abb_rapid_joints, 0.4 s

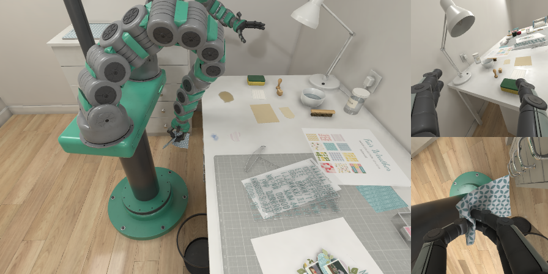R joints -41 19 22 36 52 -7 -34, 233 44 586, -25 9 -96, 96 -13 -26, 0, tips 0 -17 143, 12 -8 143, -12 -6 143. L joints 52 21 9 16 62 33 -62, 607 592 951, 69 -71 -14, -70 -61 -37, 126, tips 0 75 145, 12 -74 147, -12 -74 147. Camera 454 -772 1387, -6 72 -69, 100 10 1
T_ROB_R: MoveAbsJ [-41.4,18.5,21.8,36.0,51.7,-6.9,-33.6], vmax, fine, tool0;
T_ROB_R: g_MoveTo 0.0;
T_ROB_R: Set_thumb [0.0,-17.5,142.6];
T_ROB_R: Set_index [11.5,-7.6,142.7];
T_ROB_R: Set_middle [-11.5,-6.2,143.2];
T_ROB_L: MoveAbsJ [52.2,21.4,9.5,15.5,61.7,33.5,-62.1], vmax, fine, tool0;
T_ROB_L: g_MoveTo 126.1;
T_ROB_L: Set_thumb [0.0,75.1,145.4];
T_ROB_L: Set_index [11.5,-74.1,146.5];
T_ROB_L: Set_middle [-11.5,-74.1,146.5];

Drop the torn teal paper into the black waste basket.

T_ROB_R: MoveAbsJ [-35.7,24.6,30.5,36.6,18.7,-12.5,-25.0], vmax, fine, tool0;
T_ROB_R: Set_thumb [0.0,6.0,130.9];
T_ROB_R: Set_index [11.5,-23.0,131.8];
T_ROB_R: Set_middle [-11.5,-23.7,132.0];
